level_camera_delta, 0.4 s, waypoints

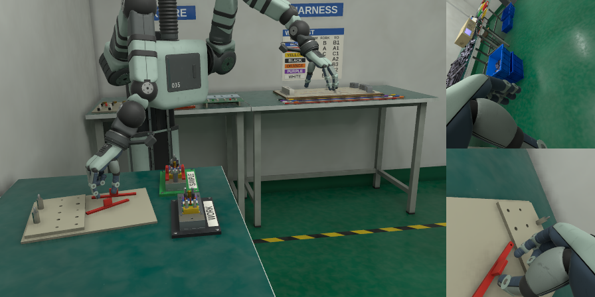R -298 369 933, -1 100 0, -73 0 -69, 18, tips 13 18 104, 13 60 105, 6 36 62, -8 34 55. L 311 180 1356, 0 100 0, -66 0 75, 81, tips 13 10 103, 18 -89 104, 3 -89 105, -11 -90 102. Base. Camera 416, -1 27 96, 100 3 0

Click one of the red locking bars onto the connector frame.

R502504500500500500501t500501500i500501500m500500500r500499500 L500500500500500500500 B500500500
